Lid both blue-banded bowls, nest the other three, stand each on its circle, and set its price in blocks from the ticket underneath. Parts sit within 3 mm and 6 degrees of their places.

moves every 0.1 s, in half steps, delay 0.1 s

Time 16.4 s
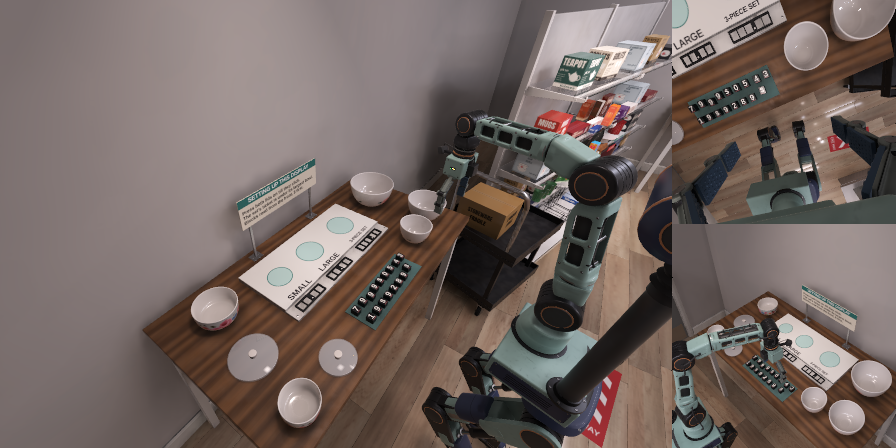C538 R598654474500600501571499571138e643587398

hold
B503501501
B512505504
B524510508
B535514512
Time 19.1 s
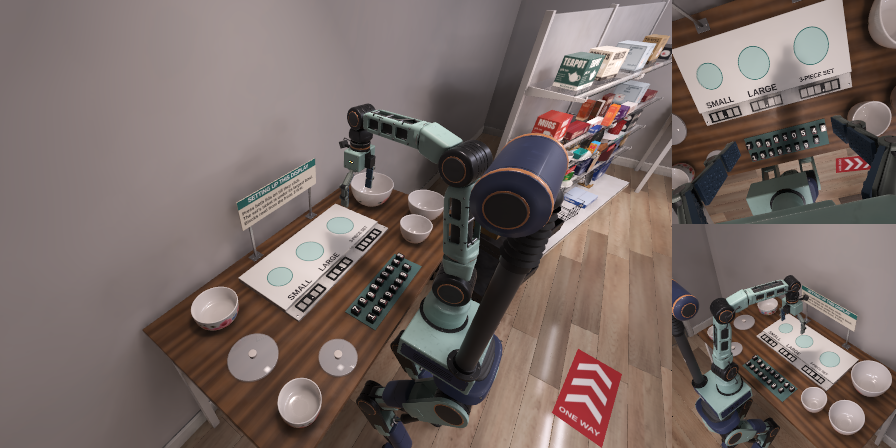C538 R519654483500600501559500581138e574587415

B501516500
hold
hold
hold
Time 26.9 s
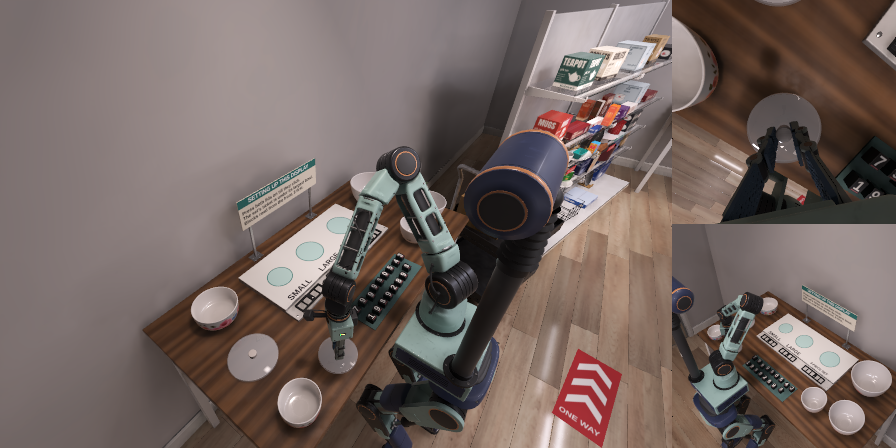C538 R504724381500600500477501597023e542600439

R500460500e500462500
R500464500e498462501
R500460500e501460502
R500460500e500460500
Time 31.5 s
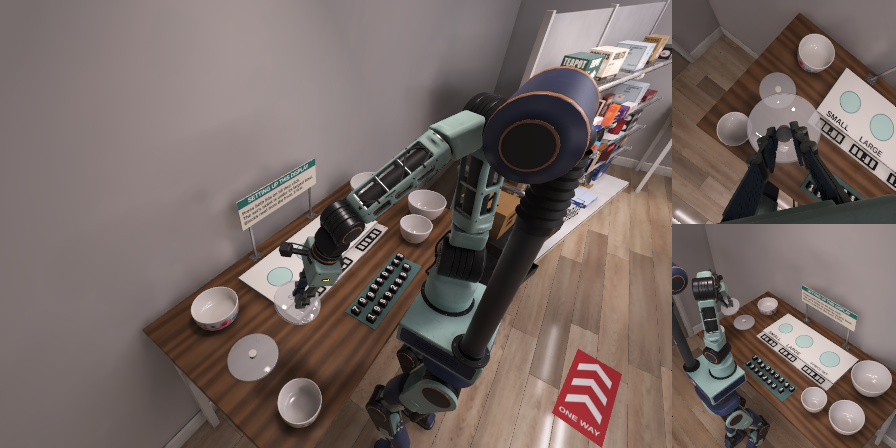C538 R479660380465593511474479594023e577557403

R494502554502508496500
R495502563501508494500
R496502573500510496500
R499502581500510496500
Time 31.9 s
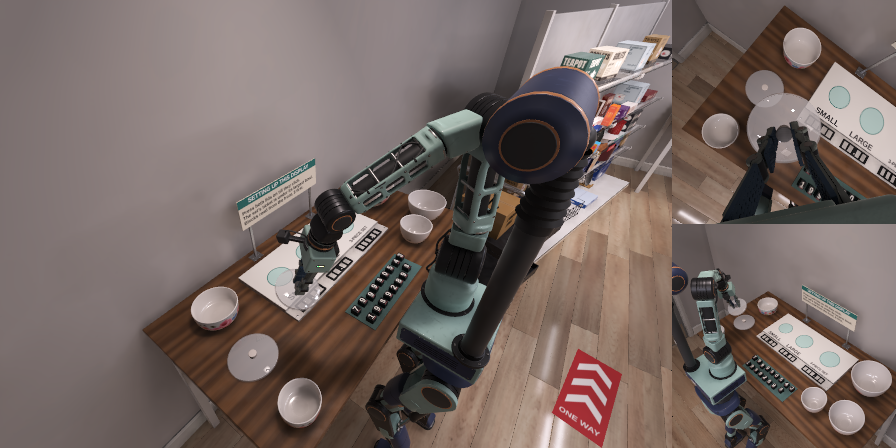C538 R478660392468594513479479596023e577557402

R502502586500512496500e497500492
R505502591498512494500
R511504600498514494500
R515504599498514497500
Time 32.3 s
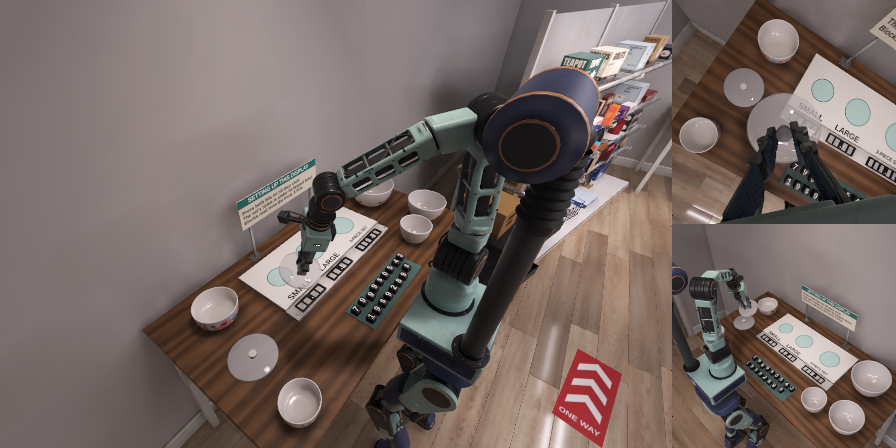C538 R478661410473595515486481597023e576557402

R520502599498514497500
R524502598498512497500
R528502596498512497500
R527506584498510497500
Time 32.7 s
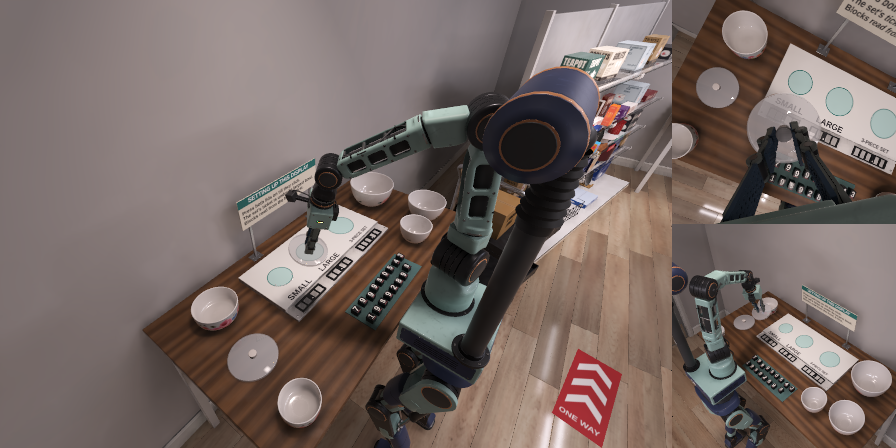C538 R482662432477596514495484599023e575557402

R519516557499506498500e480502498
R501532521501502497500e469504500
R494544502500500496500e458506501
R490548495495500496500e457508503
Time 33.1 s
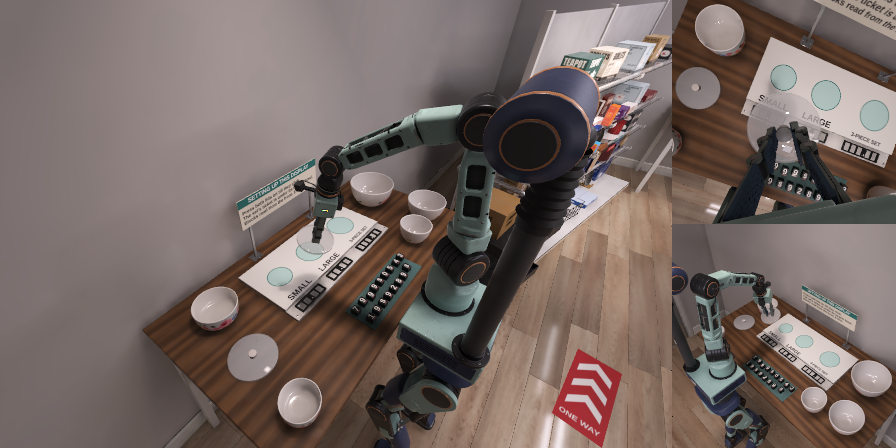C538 R486665444480597514500486599023e571558402

R493544493495500496500e465508508
R496538493496498498500e471506511
R497532495494498499500e476506510
R497530495494500499500e479506511
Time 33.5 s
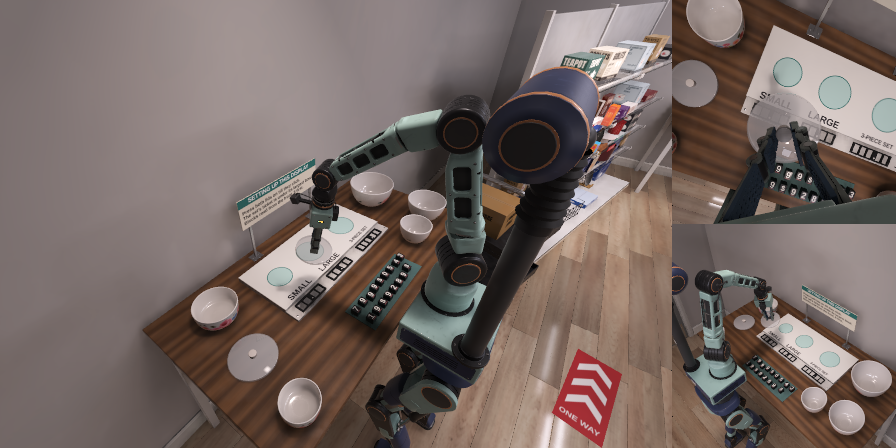C538 R484675443483598511498488599023e563559403

R498524497494500499500
R501516497
R501508497
R499504498
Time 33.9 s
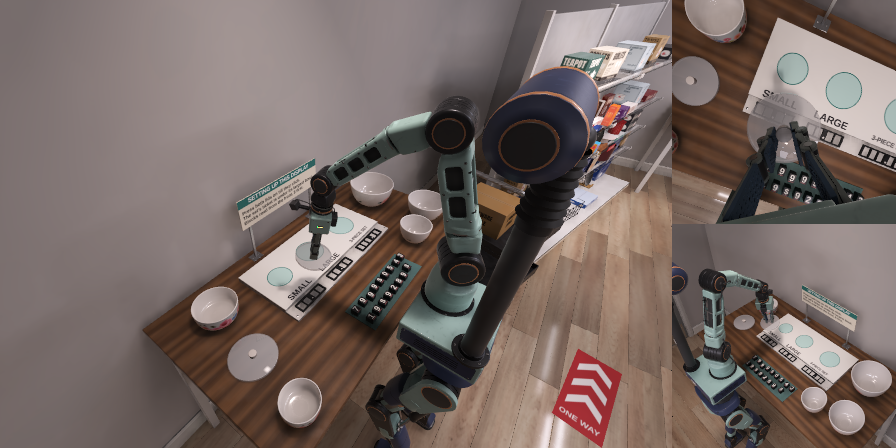C538 R484680442484598508498492600023e559560405

hold
hold
hold
R496510474499496498500
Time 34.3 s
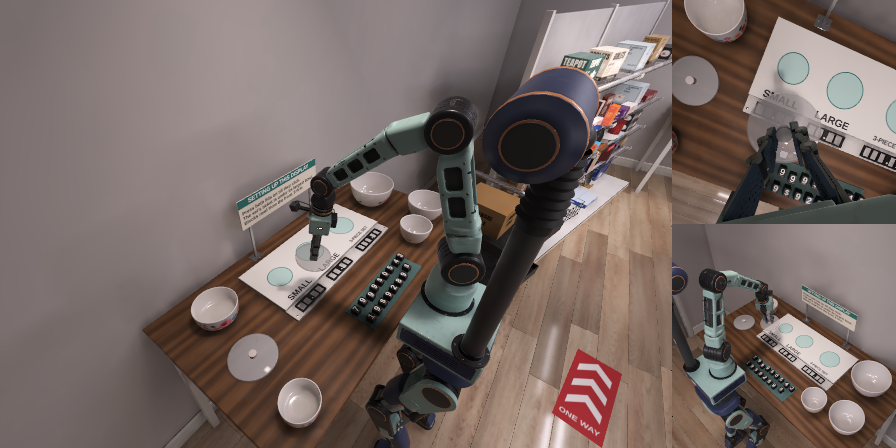C538 R484681442484598508498492600023e558560405

R489524448498492497500
R483536428500488496500
R481542413498484494500
R480544408498484494500
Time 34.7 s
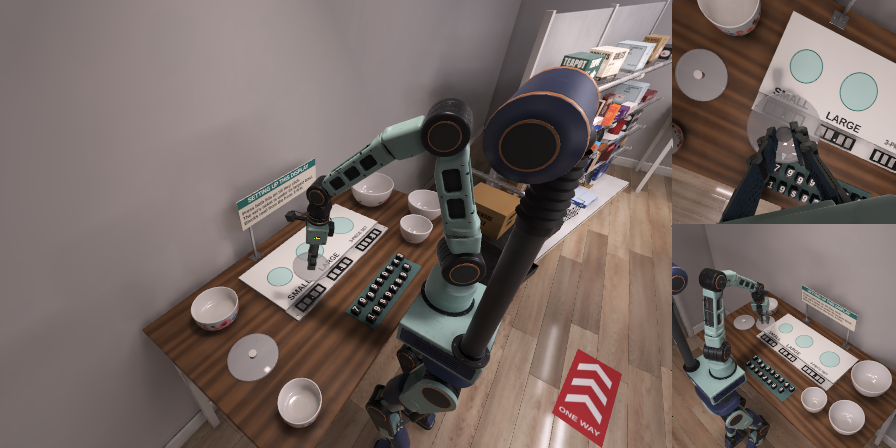C538 R481685432486599506492493599023e555561404

R480542408497484495500
R485538408497484495500
R488536406498484497500
R489532403500484496500
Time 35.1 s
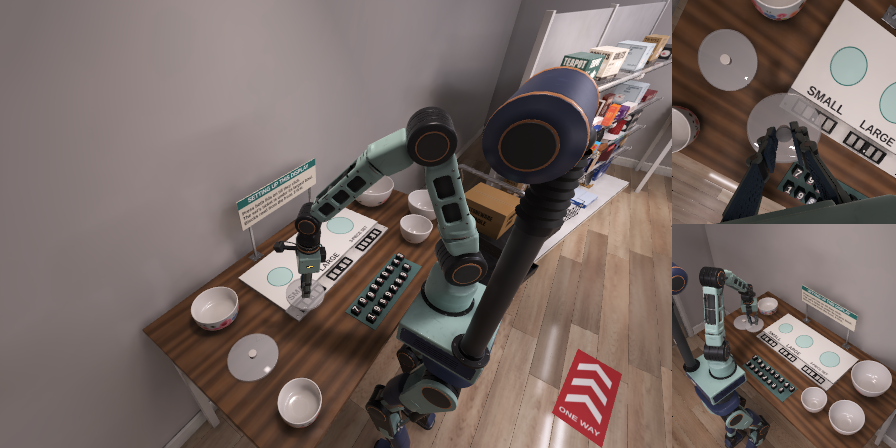C538 R477695412490599504480494598023e546564399

R492528401498482494500
R496526401496482493500
R499524401497482495500
R501522400498482494500
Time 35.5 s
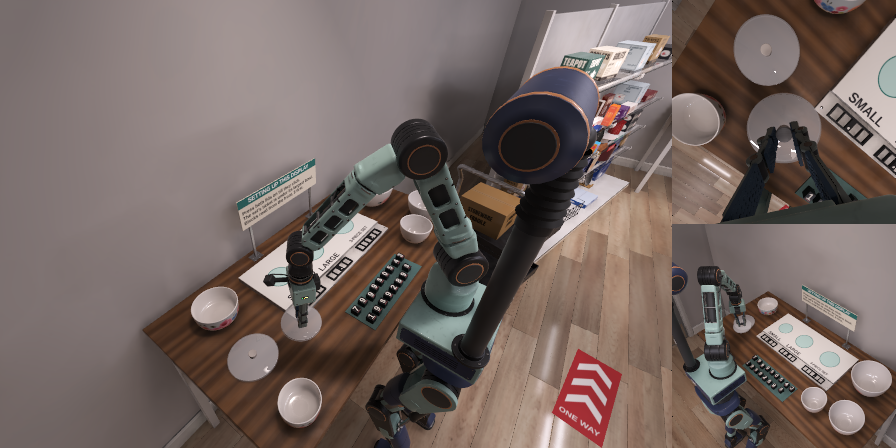C538 R476701390494600502467496594023e540568392

R502518402498482494500
R503514418497486495500
R503510437498490497500
R501506468497494499500
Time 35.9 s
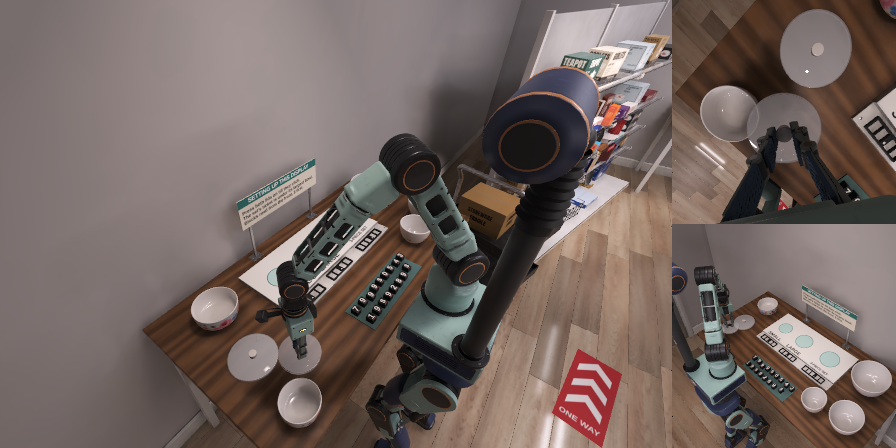C538 R476705369499600501455499589023e535572385

R501502490
hold
hold
hold
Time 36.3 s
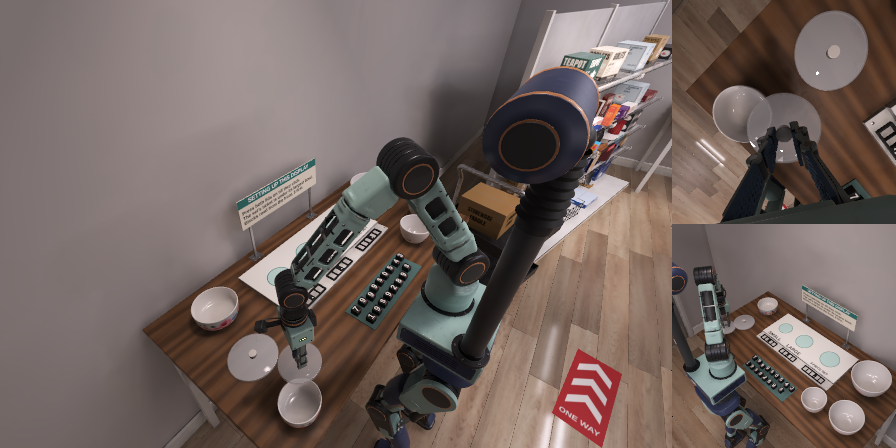C538 R476706365499600499453500588023e534573383

hold
R500502474
R503508444502500499500
R505512426
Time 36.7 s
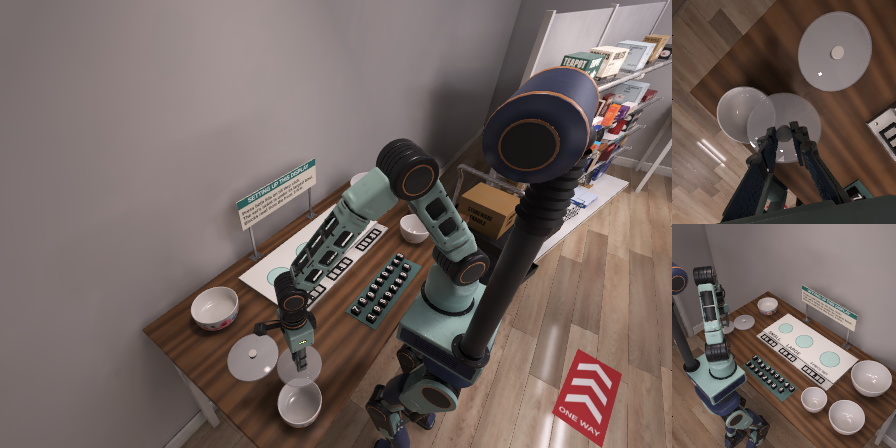C538 R477707361499600499453500588023e534573382

R505514421
R503518434
R502522451
R501524476
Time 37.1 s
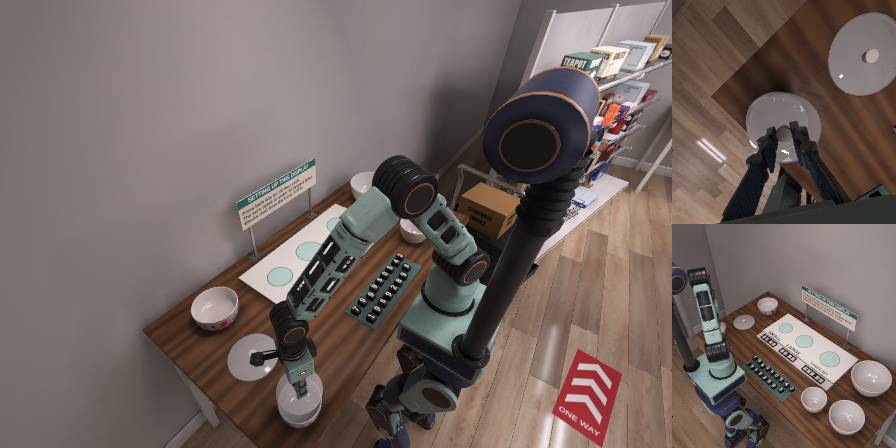C538 R478710346499600501452499588023e532577374

R500522493
R500520500
R501520502
R501520502
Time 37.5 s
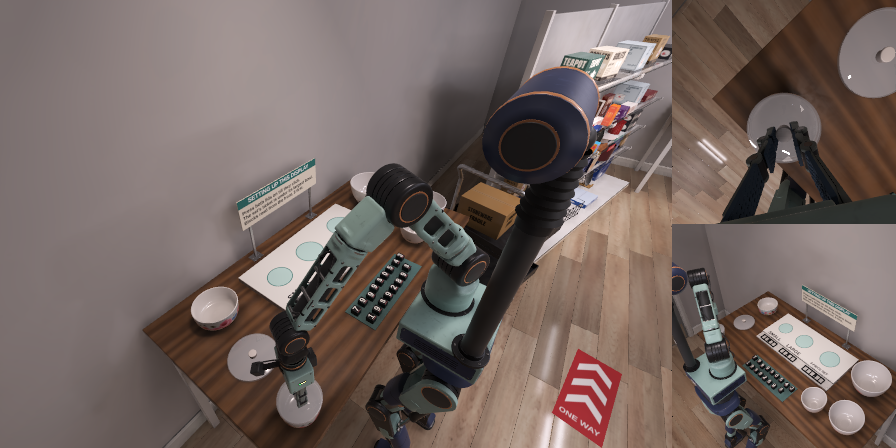C538 R478715344499600500453500588023e529580371

R502520503
R504528502
R504536502
R505536504
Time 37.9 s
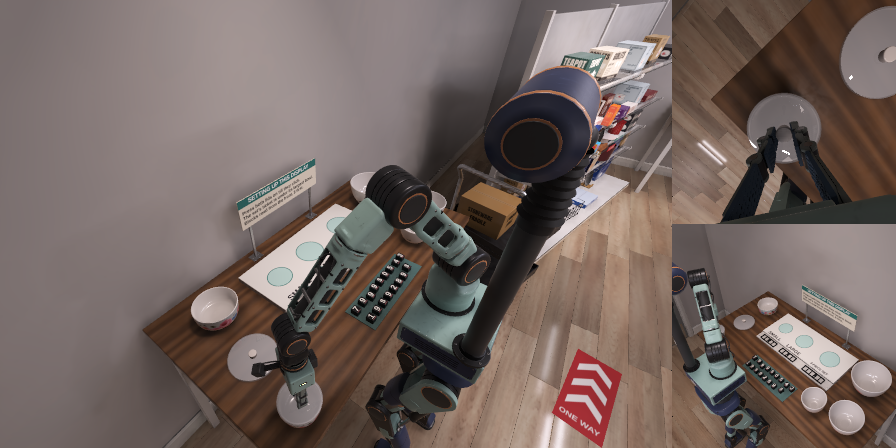C538 R478716344498600500453500588023e528580371

R505534504
R504518502
R501500502
R501482502
